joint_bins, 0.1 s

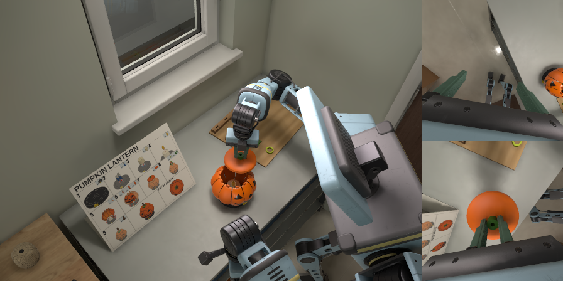R joints 126 60 -73 121 -78 106 -19, 427 -279 212, 1 0 -100, -99 15 0, 23. L joints 152 37 -95 96 -65 101 -119, 494 179 307, 0 0 -100, 0 -100 0, 110. Torso joints 334. Base. Camera 574 527 1262, -3 -64 -77, -100 5 -1

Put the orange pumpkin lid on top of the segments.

125 122 126 125 124 126 131 1 128 128 128 128 128 128 128 255 128 128 128 128
